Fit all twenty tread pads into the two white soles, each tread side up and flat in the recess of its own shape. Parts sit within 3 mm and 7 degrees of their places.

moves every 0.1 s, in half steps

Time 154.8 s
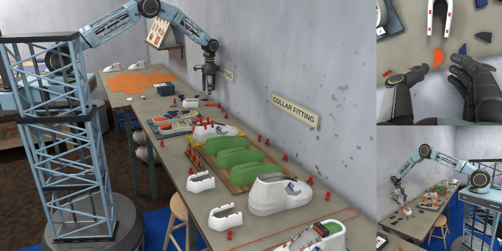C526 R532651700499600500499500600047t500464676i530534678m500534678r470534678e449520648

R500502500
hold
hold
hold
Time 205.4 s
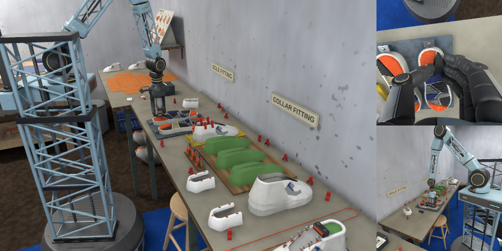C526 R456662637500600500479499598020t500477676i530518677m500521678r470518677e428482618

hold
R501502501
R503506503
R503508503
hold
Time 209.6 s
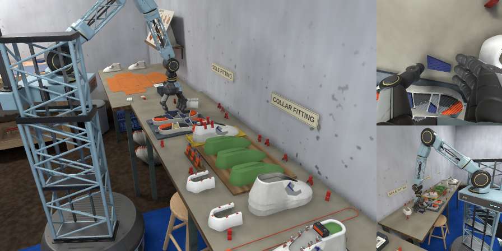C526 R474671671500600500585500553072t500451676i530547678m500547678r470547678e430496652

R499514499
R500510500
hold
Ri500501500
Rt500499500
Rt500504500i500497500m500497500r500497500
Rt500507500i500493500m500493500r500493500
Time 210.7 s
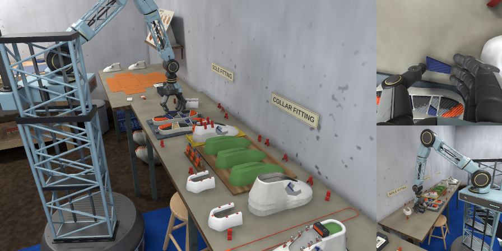C526 R474673671500600500585499553060t500456676i530540678m500540678r470539678e431497652

Rt500504499i500499500m500498500r500499500
Rt500507499m500497500r500499500
hold
Rt500507499i500499500m500495500r500497500
Ri500498499m500494499
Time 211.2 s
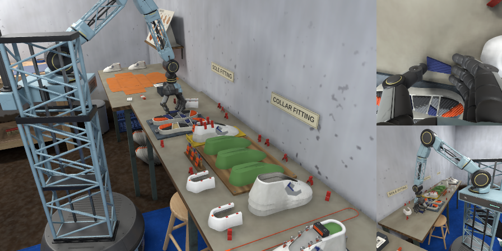C526 R474673671501600500585499553057t500459676i530538678m500540678r470536678e431497652

Rm500495499
Rt500506499i500498500
R500492497m500493499
R500472492499496501500
R502450472500484500500r500498499
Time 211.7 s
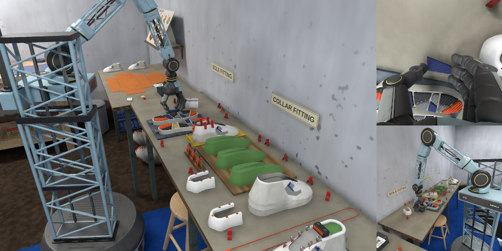C526 R474669670500600500584500555057t500460676i530536678m500540678r470535678e430496652

R505434445500464500500
R508434418501450501500
R509448405500442503500
R511464401500438500500
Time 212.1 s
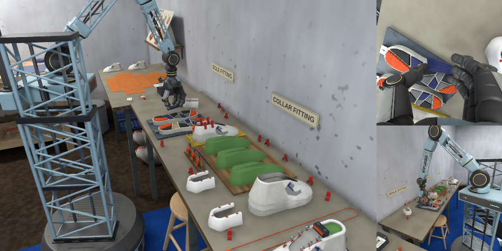C526 R476657653500600500558500581057t500460676i530536678m500540678r470534677e428485634

R511476401500436500500
R512484399500438500500
R511492398499438501500
R511500401499436501500
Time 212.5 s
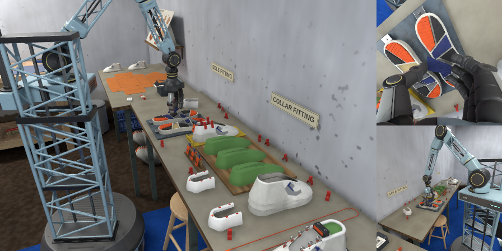C526 R478654632500600500516500599057t500460676i530536678m500540678r470534677e429482614

R511506401500436500500
R511516398500436500500
R509524402500440500500
R506528429500456500500
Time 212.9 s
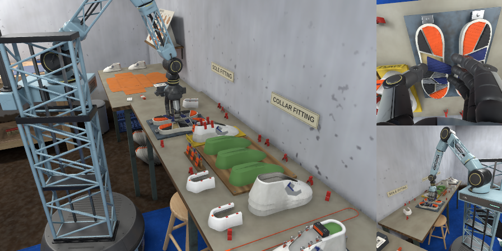C526 R480658611500600500472500596057t500460676i530536678m500540678r470534677e432485594

R504528457500474500500
R501518484
R500510494
R500502500499500499500
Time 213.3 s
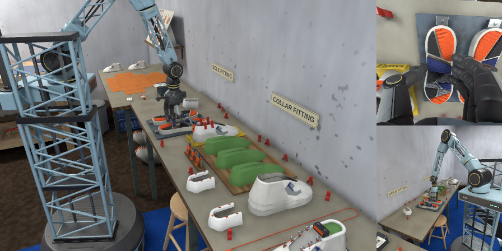C526 R480662608500600500465500594057t500460676i530536678m500540678r470534677e434488589

hold
hold
hold
R500506500
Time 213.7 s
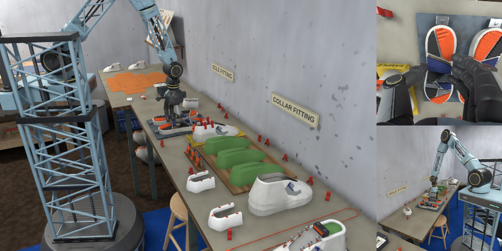C526 R480662608500600500465500594057t500460676i530536678m500540678r470534677e434488590

R501510499
R501512499
R499508499
R497504500
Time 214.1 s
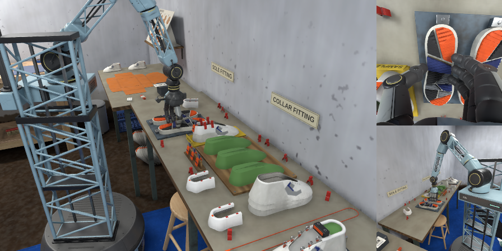C526 R480664608500600500465500594057t500460676i530536678m500540678r470533677e436489590

R499502499t500504500m500494500
Rt500501500m500498500
R500502500t500499500m500500499
Ri500501500m500501500r500501500
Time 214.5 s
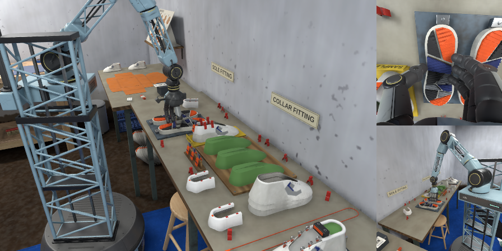C526 R480664608500600500465500594059t500459676i530536678m500541678r470533677e436489590

Rt500499500i500502500m500501500r500502500
Rt500499500m500501500
R500502500t500497500i500504500m500503500r500505501
Rt500494500i500508500m500505500r500512501
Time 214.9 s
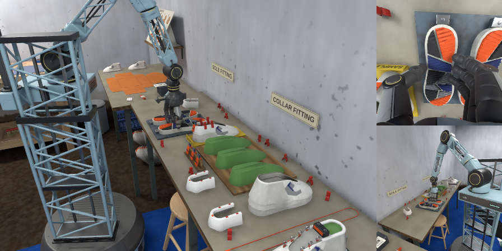C526 R480664608500600500465500594063t500457676i530539678m500544678r470534676e436489590

Rm500504500r500515502
Rm500501500r500516502
hold
Rm500499500r500500501
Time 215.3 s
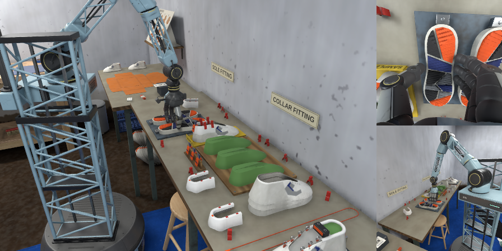C526 R480664608500600500465500594069t500453676i530545678m500546678r470550678e436489590

Rr500496500
R500490500
R500482500
R499474499
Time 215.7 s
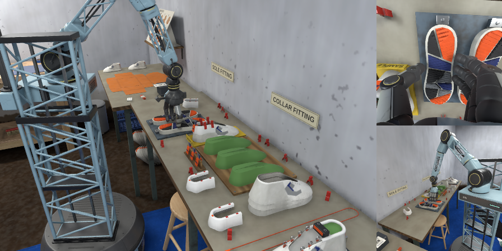C526 R480662608500600500465500594069t500453676i530545678m500546678r470546678e435488590

R499472499
R500480500
hold
hold
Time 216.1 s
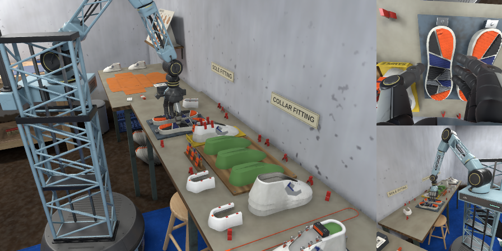C526 R480658608500600500465500594069t500453676i530545678m500546678r470546678e432485589

hold
R516498504501506501500
R534494504501514501500
R561494505500524500500
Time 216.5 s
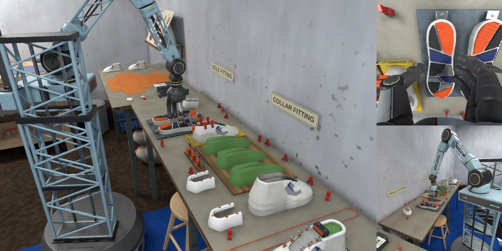C526 R485658608500600500471499596069t500453676i530545678m500546678r470546678e433486589

R577494509500530500500
R585494511500534500500
R584494510500532500500
R564496508499524499500
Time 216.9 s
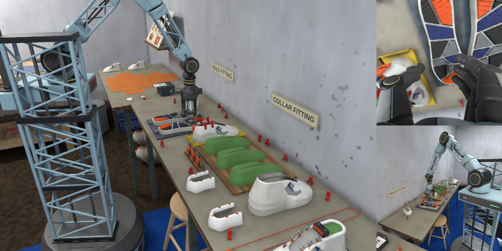C526 R502657610499600500494499600069t500453676i530545678m500546678r470546678e438492591

R544496506499516499500
R521500503
R508502500501504499500
hold
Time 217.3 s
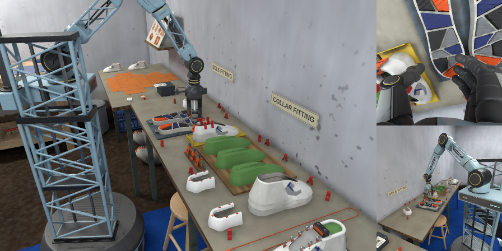C526 R506657610499600500500500600069t500453676i530545678m500546678r470546678e441494593

hold
hold
hold
R500490500t500496500i500504500m500503500r500503500
R499480499t500493500i500507500m500507500r500506500
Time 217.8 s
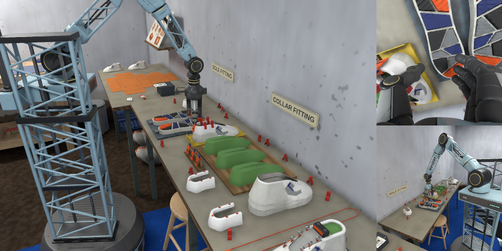C526 R506656610500600501500499600070t500452676i530545678m500546678r470546678e440494592

R497468500t500490500i500510500m500510500r500510500
R496458499t500488500i500511500m500511500r500511500
R496446499t500488500i500512500m500511500r500511500
R493438499t500488500i500512500m500511500r500511500e462460514
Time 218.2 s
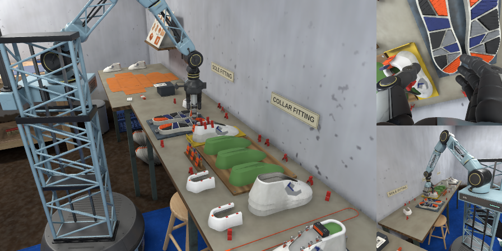C526 R506648610500600501500499600094t500441676i530558678m500558678r470558679e435488592

R487432499t500488500i500512500m500511500r500512500e457456526
R484430499t500490500m500509500e451454520
R477430495e448454520
R471432493e447454519
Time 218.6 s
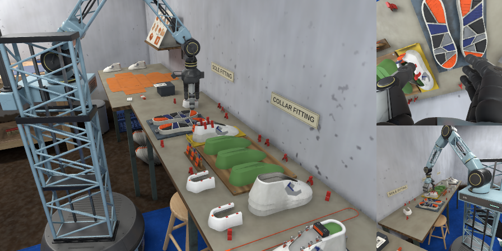C526 R502633610500600501499499600117t500429676i530569678m500569679r470569679e425479596

R467438494e447456510
R463446493e449462502
R466458490499500501500e455470507
R469468493e462474517
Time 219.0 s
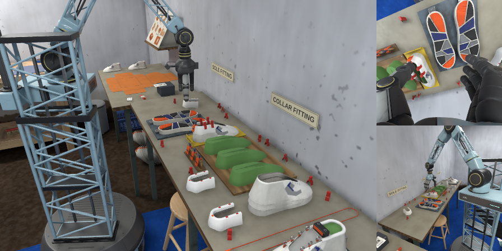C526 R495622608500600500499500600119t500428676i530570678m500570679r470570679e414470598

R476478497e472482515
R483488498
R491496497
R497502500
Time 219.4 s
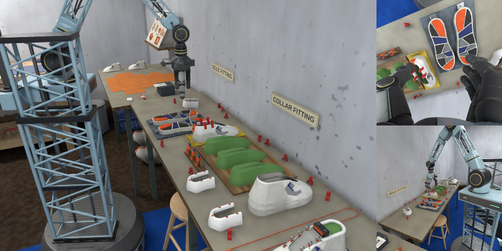C526 R491619607500600500499500600119t500428676i530570678m500570679r470570679e410468600

hold
R500502500
hold
hold
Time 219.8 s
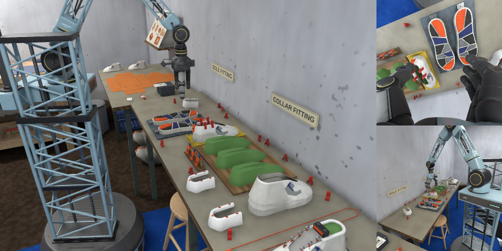C526 R491619607500600500499500600119t500428676i530570678m500570679r470570679e410468600

hold
hold
hold
hold
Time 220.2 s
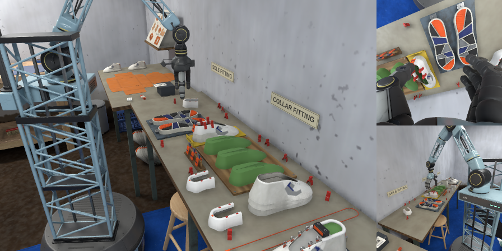C526 R491619607500600500499500600119t500428676i530570678m500570679r470570679e410468600

hold
hold
hold
hold
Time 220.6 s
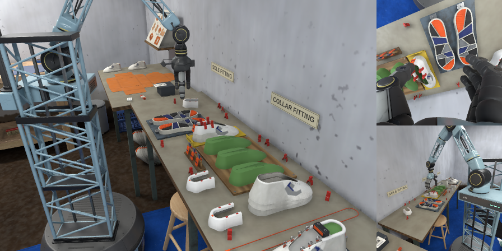C526 R491619607500600500499500600119t500428676i530570678m500570679r470570679e410468600

done
